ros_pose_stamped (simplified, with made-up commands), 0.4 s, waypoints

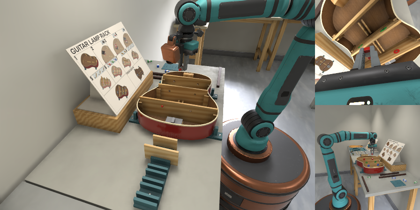R 521 24 192, 0 -1 -100, -74 67 -1, 15. Camera 635 788 549, 0 -80 -60, -100 1 -2
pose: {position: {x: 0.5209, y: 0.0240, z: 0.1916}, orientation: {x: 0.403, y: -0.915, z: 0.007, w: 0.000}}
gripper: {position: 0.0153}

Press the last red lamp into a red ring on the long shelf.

pose: {position: {x: 0.4896, y: 0.1418, z: 0.1657}, orientation: {x: 0.576, y: -0.817, z: -0.001, w: -0.002}}
gripper: {position: 0.0083}
